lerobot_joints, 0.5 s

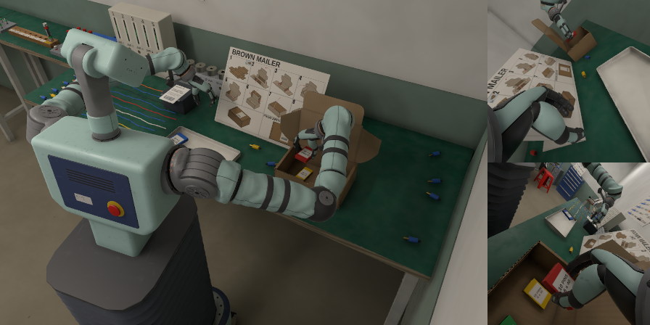R joints 23 65 -1 91 131 -103 -28, 454 -398 115, 0 1 -100, 33 94 0, 39, tips 12 13 104, 17 64 105, 4 64 105. L joints 81 36 -65 65 123 -70 -24, 592 34 126, 0 0 -100, -17 99 0, 34, tips 13 -16 105, 17 -63 105, 3 -62 105. Torso joints 235. Base. Camera -521 -611 1037, 66 29 -70, 36 -93 -5
{"right_j1.pos": 22.9, "right_j2.pos": 65.3, "right_j3.pos": -0.8, "right_j4.pos": 90.7, "right_j5.pos": 130.9, "right_j6.pos": -103.2, "right_j7.pos": -27.8, "right_grip.pos": 48, "right_thumb_x.pos": 12.1, "right_thumb_y.pos": 12.9, "right_thumb_z.pos": 104.3, "right_index_x.pos": 17.4, "right_index_y.pos": 64.1, "right_index_z.pos": 105.2, "right_middle_x.pos": 3.6, "right_middle_y.pos": 64.0, "right_middle_z.pos": 105.2, "left_j1.pos": 81.4, "left_j2.pos": 35.8, "left_j3.pos": -64.9, "left_j4.pos": 65.2, "left_j5.pos": 123.3, "left_j6.pos": -70.4, "left_j7.pos": -23.5, "left_grip.pos": 43, "left_thumb_x.pos": 12.8, "left_thumb_y.pos": -15.7, "left_thumb_z.pos": 104.5, "left_index_x.pos": 17.4, "left_index_y.pos": -62.6, "left_index_z.pos": 105.4, "left_middle_x.pos": 3.1, "left_middle_y.pos": -62.4, "left_middle_z.pos": 105.0, "t1.pos": 235.4, "forward.pos": 0.0, "left.pos": 0.0, "turn_left.pos": 0.0}

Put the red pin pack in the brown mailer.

{"right_j1.pos": 21.6, "right_j2.pos": 62.0, "right_j3.pos": -1.4, "right_j4.pos": 89.1, "right_j5.pos": 126.9, "right_j6.pos": -101.6, "right_j7.pos": -31.2, "right_grip.pos": 30, "right_thumb_x.pos": 12.9, "right_thumb_y.pos": 33.9, "right_thumb_z.pos": 99.6, "right_index_x.pos": 16.8, "right_index_y.pos": 52.0, "right_index_z.pos": 103.0, "right_middle_x.pos": 3.9, "right_middle_y.pos": 55.0, "right_middle_z.pos": 102.5, "left_j1.pos": 81.4, "left_j2.pos": 35.7, "left_j3.pos": -64.9, "left_j4.pos": 65.1, "left_j5.pos": 123.3, "left_j6.pos": -70.4, "left_j7.pos": -23.5, "left_grip.pos": 43, "left_thumb_x.pos": 12.9, "left_thumb_y.pos": -15.4, "left_thumb_z.pos": 103.7, "left_index_x.pos": 17.4, "left_index_y.pos": -62.7, "left_index_z.pos": 105.3, "left_middle_x.pos": 3.1, "left_middle_y.pos": -62.4, "left_middle_z.pos": 105.0, "t1.pos": 235.4, "forward.pos": 0.0, "left.pos": 0.0, "turn_left.pos": 0.0}
